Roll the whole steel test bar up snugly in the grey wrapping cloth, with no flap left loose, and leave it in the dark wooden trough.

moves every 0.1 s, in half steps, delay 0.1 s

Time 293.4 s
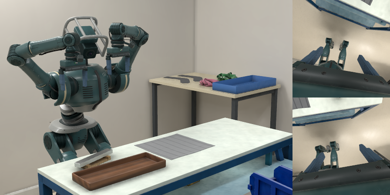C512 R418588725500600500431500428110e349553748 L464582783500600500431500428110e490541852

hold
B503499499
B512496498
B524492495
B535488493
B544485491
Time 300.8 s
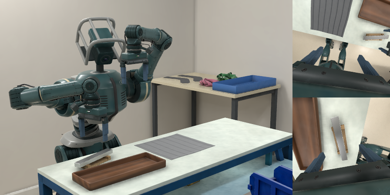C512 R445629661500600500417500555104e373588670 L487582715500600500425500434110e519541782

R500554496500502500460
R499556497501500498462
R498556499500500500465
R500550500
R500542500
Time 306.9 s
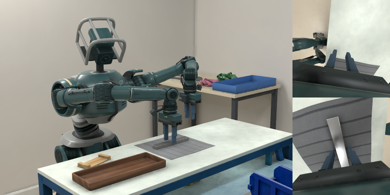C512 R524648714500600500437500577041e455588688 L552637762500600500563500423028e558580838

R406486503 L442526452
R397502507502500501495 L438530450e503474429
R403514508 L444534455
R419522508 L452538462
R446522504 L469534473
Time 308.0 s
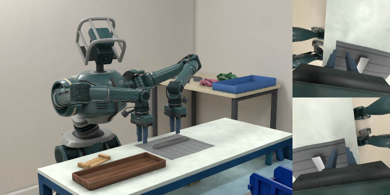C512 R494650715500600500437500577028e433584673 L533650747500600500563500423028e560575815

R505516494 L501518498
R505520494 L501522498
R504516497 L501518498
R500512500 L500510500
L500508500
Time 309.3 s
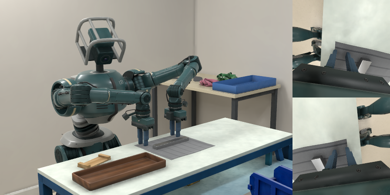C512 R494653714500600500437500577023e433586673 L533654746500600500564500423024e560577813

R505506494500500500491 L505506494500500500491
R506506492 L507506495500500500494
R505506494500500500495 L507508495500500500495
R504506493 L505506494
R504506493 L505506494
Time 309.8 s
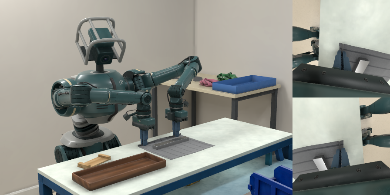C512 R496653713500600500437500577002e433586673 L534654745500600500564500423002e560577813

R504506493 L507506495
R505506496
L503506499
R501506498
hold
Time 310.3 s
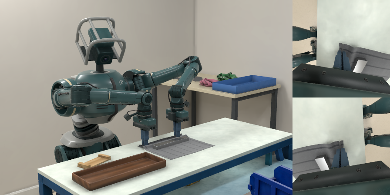C512 R496653712500600500436500577002e434587673 L535654744500600500564500423002e560577812

hold
R503492495 L504494497
R507478490 L506478492
R514462482 L513462484
R520454474 L522454475
R529460466 L529460466
R536472458 L534470457
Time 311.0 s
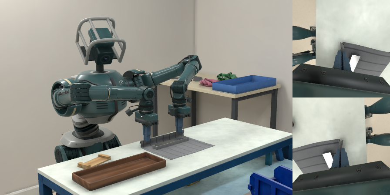C512 R499645708500600500437500577002e433584673 L538647740500600500564500423002e560575811

R537490454 L537490454e493494465
R538508452 L539508455
R537522456 L537522456
R533528463497500501508 L532530460500500500508
R520522474 L522522475
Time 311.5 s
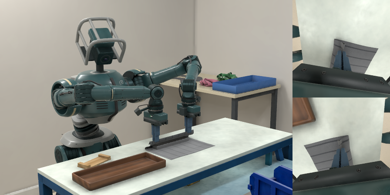C512 R509644696500600501436499577002e438586675 L548646728499600500564501423002e558575802

R510512485498500499517 L512510486499500497516
R508504489 L508502489
R512500486501500498509 L512500486500500500509
R522496475 L522496475
R532492465 L530494464
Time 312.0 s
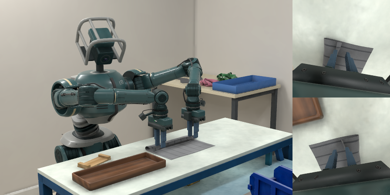C512 R514647691500600500437500577028e440588676 L553649723500600500564500423028e558578797

R541494452 L539494451
R548498444 L546498443
R546506443497500501500 L548506444
R540510449 L542512450
R529512466 L528514467
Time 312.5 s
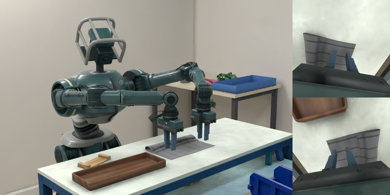C512 R525647678500600501437499577028e450591682 L564648710500600501564501423028e555582784

R516514482 L516512483
L506506492
R501502498
hold
hold
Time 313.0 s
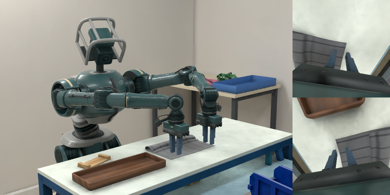C512 R529649673499600500437500577028e455594687 L568650705500600500564500423028e553586778

R500502500 L499502502
R495512506 L496512507
R489522512 L492522511
R493522510 L494522508
R497516505 L497516501
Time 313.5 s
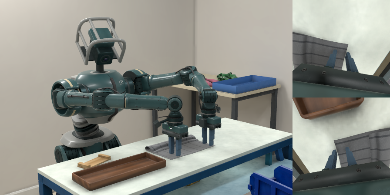C512 R528651674500600500437500577028e453595685 L567653706500600500564500423028e554586780

R499510502 L500510500
R500510500 L500510500
hold
hold
R500508500502498501492 L497510501502500501492
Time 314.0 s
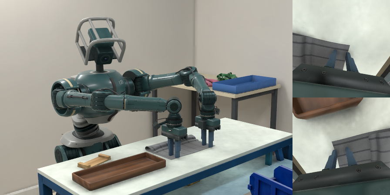C512 R527653675500600500437500577028e453596684 L567654706500600500564500423028e554587780

R497508501502498501490 L496510503502500501490
R496508503500500500490 L494510503501500503490
R495508504500500500491 L495510504501500503490
R495508504 L495510506
R495508504501500503495 L495510509502500501493
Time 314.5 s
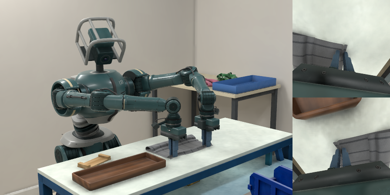C512 R526653676501600500436500577008e452595683 L565654707500600500564500423009e555587781

R495508506 L495510509502500501495
R495508506 L496510507
R495508506500500500500 L495510506
hold
R498508504 L498510504
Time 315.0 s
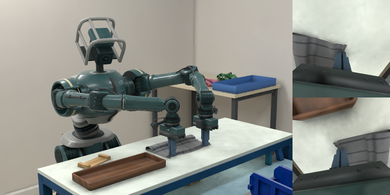C512 R525653677501600500436500577002e451595682 L564654709500600500564500423002e555586782

hold
hold
hold
hold
R495492504 L496494507
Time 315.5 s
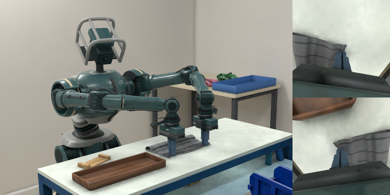C512 R525653677501600500436500577002e450595682 L564654709500600500564500423002e555586782

R490472511 L492474511
R483440520 L483440520
R476422528 L475420530
R473432534 L473432534
R474452532 L474452532500502500500
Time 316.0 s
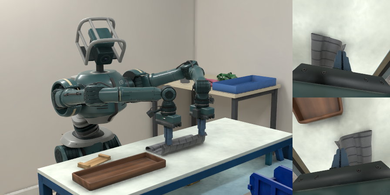C512 R521640682500600500436500577002e447588680 L560641714500600500564500423002e556580788

R474462529 L474462532
R471462534502500501500 L470462536e499472536
R457464552 L457462552e499468549
R442468571 L443468570
R434488578 L436490579
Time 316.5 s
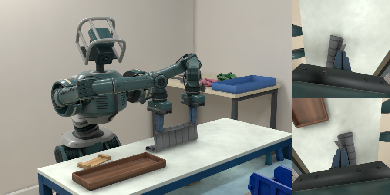C512 R511629694500600500436500577002e439581678 L550630726500600500563500423002e556572799

R435514577 L436514579
R441540571e475500487 L441540571
R446556564e485508490 L448556561
R457566552e494520490 L459566548
R469568538e500526491 L470570536
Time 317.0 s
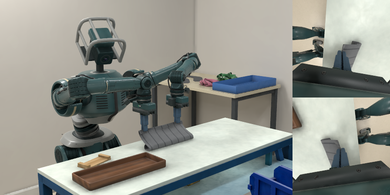C512 R495637713500600499436501577002e431579674 L534639745500600500563500423002e559573815

R478560525e504526493 L480560526
R484546517502500501508e503520495 L485544519500500500508
R489528512e503508499 L488528514
R492514511502500501516e502502501 L492516511500500500517
R491506513e502500501 L490506511
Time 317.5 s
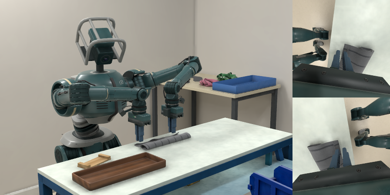C512 R490650719500600500436500577014e432584673 L529651751500600500563500423015e561578817

R487500516500500500513 L488500514500500500513
R490486515 L485486512498500504500
R497472510500500500515 L487472502493500510515
R517458493 L499456477485500519500
R542448472500500500517 L513448450479500527517e500506527
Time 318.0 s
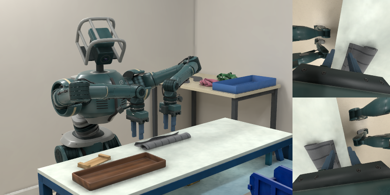C512 R488646722500600500436500577045e432583673 L526648753494600496563500423045e561578821

R562462451 L530460425476500528500
R572484440 L539480412476500528500
R566506447 L533502420475500530500
R549516462 L521514439476500528500
R529518479 L512516464484498517500
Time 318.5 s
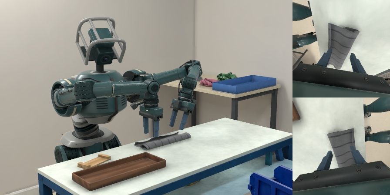C512 R505640709499600501436499577058e437583676 L534641733468591474563501423058e562584822

R513516489 L507514483
L501508494
R501502498
hold
hold
R500520500500500500497 L498518504500502500497
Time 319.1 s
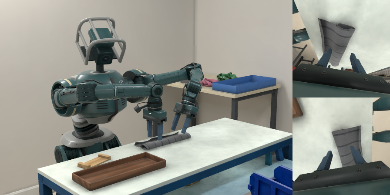C512 R508643707500600501436499577058e439585676 L535644729464588470564500423058e563587820

R500538500500500500493 L496536507500502500493
R500540500 L497538505
R499530502498498499493 L498528504500500500493
R499518502 L499518502
R500510500500500500500 L500510500
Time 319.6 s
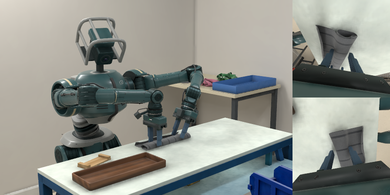C512 R508650707500600500436500577044e440588676 L534651730463588470563500422044e564590821

R500504500 L500504500
L500502500
R500500500500500500460 L500500500500500500490e499492502
R500500500500500500460 L500500500500500500490
R500500500500500500490 L501500498500500500490
